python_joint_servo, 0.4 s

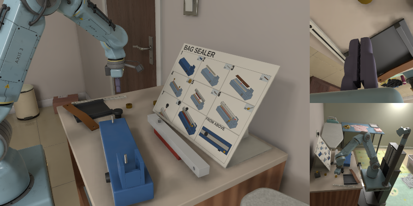R joints 6 24 35 106 -34 65 -137, 496 156 78, 0 -1 -100, -43 -90 1, 1. Torso joints 414. Base. Camera 211 -688 398, 43 81 -40, 88 -48 -2
arm.servo_j([0.111, 0.418, 0.603, 1.844, -0.601, 1.137, -2.388])
arm.gripper.move(0.001)
torso.move(0.414)
base.move(0.000, 0.000, 0.000)

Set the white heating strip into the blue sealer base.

arm.servo_j([0.028, 0.533, 0.610, 1.714, -0.680, 1.187, -2.458])
arm.gripper.move(0.031)
